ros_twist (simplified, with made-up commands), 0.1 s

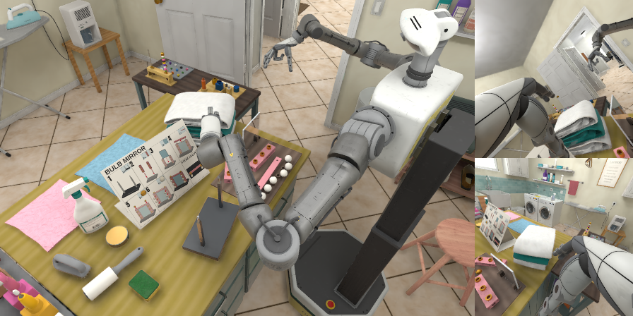R 676 -150 344, -20 38 -91, 89 46 0, 104, tips 9 -10 133, 26 112 135, 7 113 135, -11 43 71. L 539 384 364, 50 -41 -77, -60 48 -64, 104, tips 9 10 133, 26 -112 135, 6 -113 135, -11 -43 71. Base. Camera -139 935 1120, 49 -48 -72, -71 -71 -1

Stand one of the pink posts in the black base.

right_twist: {linear: {x: 0.001, y: -0.005, z: -0.001}, angular: {x: 0.00, y: 0.00, z: 0.00}}
right_gripper: {position: 0.104}
right_thumb: {thumb_x: 0.000, thumb_y: 0.000, thumb_z: 0.000}
right_index: {index_x: 0.000, index_y: 0.000, index_z: 0.000}
right_middle: {middle_x: 0.000, middle_y: 0.000, middle_z: 0.000}
right_ring: {ring_x: 0.000, ring_y: 0.000, ring_z: 0.000}
left_twist: {linear: {x: 0.002, y: -0.005, z: 0.001}, angular: {x: 0.00, y: 0.00, z: 0.00}}
left_gripper: {position: 0.104}
left_thumb: {thumb_x: 0.000, thumb_y: 0.000, thumb_z: 0.000}
left_index: {index_x: 0.000, index_y: 0.000, index_z: 0.000}
left_middle: {middle_x: 0.000, middle_y: 0.000, middle_z: 0.000}
left_ring: {ring_x: 0.000, ring_y: 0.000, ring_z: 0.000}
cmd_vel: {linear: {x: -0.005, y: 0.009}, angular: {z: 0.01}}
